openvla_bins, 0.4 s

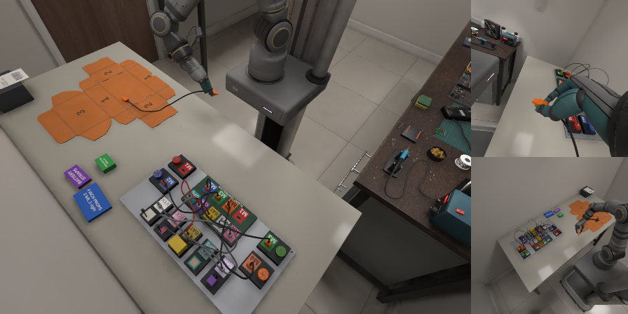R -81 -206 772, 32 48 82, 42 70 -58, 4, tips 20 28 104, 13 51 105, 6 38 52. Base. Camera 696, 5 -57 -82

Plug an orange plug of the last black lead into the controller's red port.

188 162 120 127 102 102 0 127 129 127 128 128 127 128 128 128 128 128 128
